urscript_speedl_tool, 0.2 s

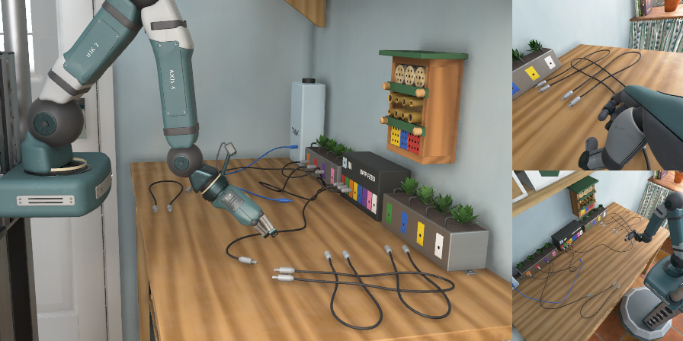R 33 418 1269, 53 66 54, 51 26 -82, 20, tips 17 22 107, 17 70 107, 6 44 74. Base. Camera 479, 0 22 97, 100 -2 0

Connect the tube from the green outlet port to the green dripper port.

speedl(in_tool([-0.026, -0.019, -0.037, 0.13, -0.29, 0.86]), a=5)
rq_move(211)
set_thumb([-0.001, 0.009, 0.000])
set_index([0.001, -0.006, 0.000])
set_middle([0.000, 0.000, 0.000])
set_base([0.000, 0.000, 0.00])
